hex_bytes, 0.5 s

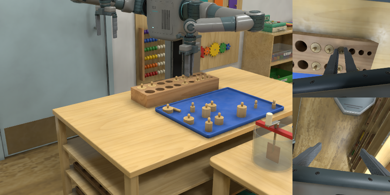R -241 414 2172, 0 100 0, 76 0 -66, 128. L 226 583 1907, 0 100 0, 67 0 75, 18. Base. Camera 1432, 0 35 94, 100 1 0

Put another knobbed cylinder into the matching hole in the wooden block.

8008008008008008000005CC66B4D2808806800BB0800800800
